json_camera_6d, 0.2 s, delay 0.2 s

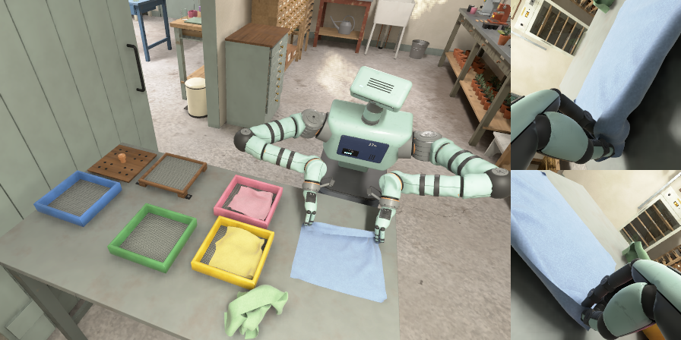R 194 191 1092, -9 86 51, -18 49 -86, 0, tips 13 36 102, 18 46 105, 4 46 104. L 433 241 1041, 8 89 45, 48 -43 76, 0, tips 13 -32 106, 18 -43 106, 3 -39 106. Base. Camera 858, 4 -77 -63
{"right": {"position": [0.194, 0.191, 1.092], "rotation": [0.980, 0.170, -0.106, -0.177, 0.487, -0.856], "gripper": 0.000, "thumb": [0.013, 0.036, 0.102], "index": [0.018, 0.046, 0.105], "middle": [0.004, 0.046, 0.104]}, "left": {"position": [0.433, 0.241, 1.041], "rotation": [-0.871, -0.161, 0.464, 0.485, -0.427, 0.763], "gripper": 0.000, "thumb": [0.013, -0.032, 0.106], "index": [0.018, -0.043, 0.106], "middle": [0.003, -0.039, 0.106]}, "base": [0.000, 0.000, 0.000]}

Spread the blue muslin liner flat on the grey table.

{"right": {"position": [0.196, 0.191, 1.101], "rotation": [0.981, 0.153, -0.118, -0.185, 0.570, -0.801], "gripper": 0.000, "thumb": [0.014, 0.043, 0.099], "index": [0.017, 0.038, 0.102], "middle": [0.004, 0.046, 0.103]}, "left": {"position": [0.436, 0.241, 1.051], "rotation": [-0.874, -0.242, 0.421, 0.485, -0.488, 0.726], "gripper": 0.000, "thumb": [0.014, -0.050, 0.099], "index": [0.017, -0.031, 0.101], "middle": [0.004, -0.034, 0.103]}, "base": [0.000, 0.000, 0.000]}
